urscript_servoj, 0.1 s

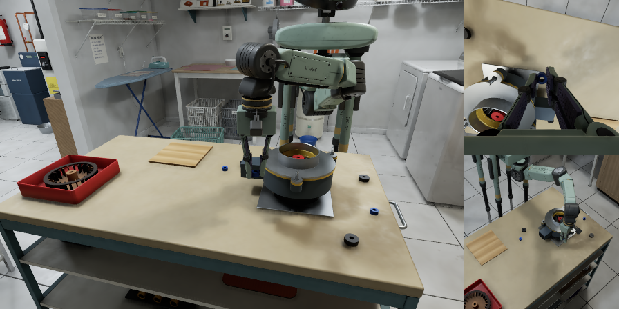R joints -18 114 92 57 68 101 -51, 834 -142 146, 0 -1 -100, 18 -98 1, 17. Torso joints 620. Base. Camera 1412 -30 456, -87 -26 -42, -27 96 -3
servoj([-0.3090, 1.9971, 1.5978, 0.9968, 1.1891, 1.7702, -0.8985])
rq_move(218)
set_torso([0.620])
set_base([0.000, 0.000, 0.0000])

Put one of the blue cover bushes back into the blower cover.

servoj([-0.4280, 2.0372, 1.5695, 1.0770, 1.1503, 1.7804, -1.0117])
rq_move(236)
